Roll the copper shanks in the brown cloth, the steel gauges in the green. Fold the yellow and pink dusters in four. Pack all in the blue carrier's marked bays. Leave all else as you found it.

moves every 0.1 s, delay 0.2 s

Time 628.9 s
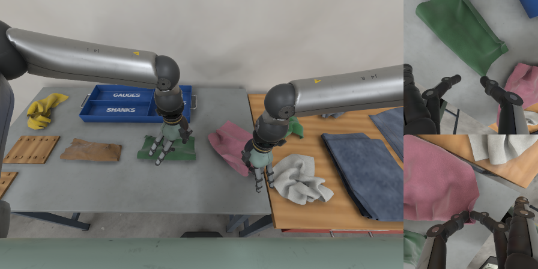C555 R545642317500600499544500410000t500488644i523588641m500505644r477578645e610540307 L480636338500600499579500562036t500527645i523398629m500474647r477398630e416536318 E500554

R490497489 L501497505500516500500
R489498488500498500500 L502497505500517500500
R489498487500497500500 L502497505500517500500
R488497486500497500500 L502497506500518500500
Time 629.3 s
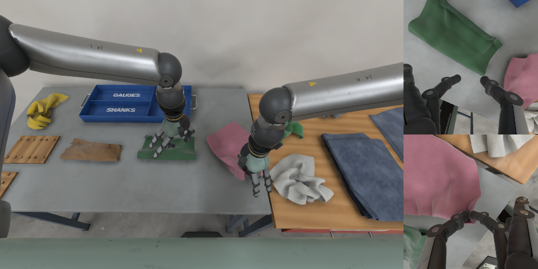C555 R541642312500600500547500412000t500488644i523588641m500505644r477578645e607540309 L481635340500600500590500543037t500528645i523398629m500473647r477398630e418534318 E500554

R488497487501497500500 L503497506500518500500
R488498487501497500500e486497507 L503497506500518499500
R488498487500497500500 L502497505500518499500
R488497487 L502497506501517500500t500501500
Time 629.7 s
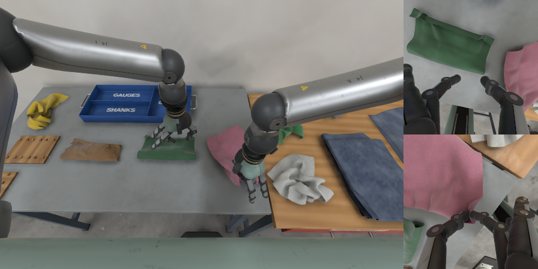C555 R536641307500600500551500414000t500488644i523588641m500505644r477578645e602540312 L482634343499600500599501517037t500528645i523398629m500473647r477398630e420532319 E500554

R490497489500498500500 L502498505501516500500e509493501
R491497489500497500500 L502498504500515500500
R491498490e488496505 L502497504500514500500
R492499491500498500500e488493504 L502498504500512500500m500499500
